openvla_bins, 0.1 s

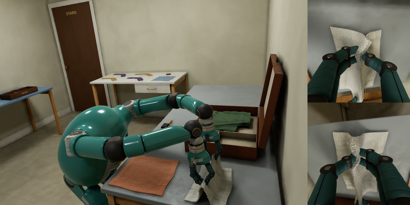R 204 324 927, 22 94 25, -88 8 47, 0, tips 0 -11 145, 12 4 146, -12 5 147. L 286 262 1088, 23 94 25, 87 -8 -50, 0, tips 0 10 145, 12 -6 146, -12 -6 146. Base. Camera 1506, -10 -94 -31

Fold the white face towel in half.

130 122 125 126 130 123 0 128 128 128 128 128 128 128 128 128 130 122 125 126 130 123 0 128 128 128 128 128 128 128 128 128 128 128 128
